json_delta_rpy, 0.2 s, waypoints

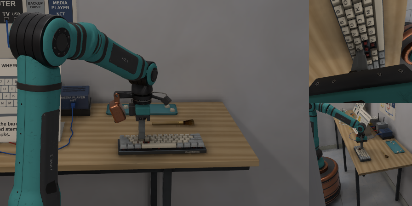R 614 164 802, 0 0 -100, -67 -74 0, 0. Base. Camera -563 -982 1486, 69 64 -33, 68 -73 1

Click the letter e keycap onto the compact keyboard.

{"arm": {"position": {"x": -0.2, "y": 0.5, "z": 23.0}, "rotation": {"roll": 0.0, "pitch": 0.1, "yaw": 0.0}}, "base": {"forward": 0.0, "left": 0.1, "turn_left": 0.0}}
